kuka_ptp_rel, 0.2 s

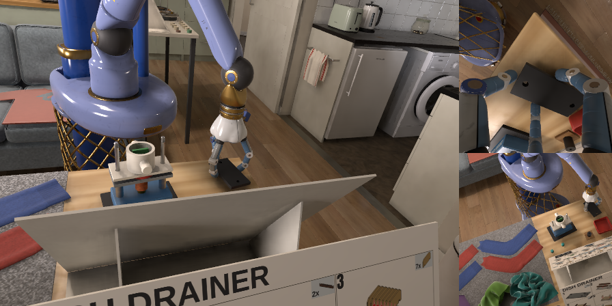R joints -4 35 13 111 -13 36 36, 478 108 823, -1 -1 -100, 98 -18 0, 67, tips 0 -40 146, 37 21 147, -37 21 147. Torso joints 504. Base. Camera 980 -381 1285, -61 61 -52, 65 75 12

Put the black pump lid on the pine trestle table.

GRIP(75.5)
SET_thumb({thumb_x 0.0, thumb_y -2.5, thumb_z 0.0})
SET_index({index_x 2.3, index_y 2.3, index_z 0.0})
SET_middle({middle_x -2.3, middle_y 0.4, middle_z 0.0})
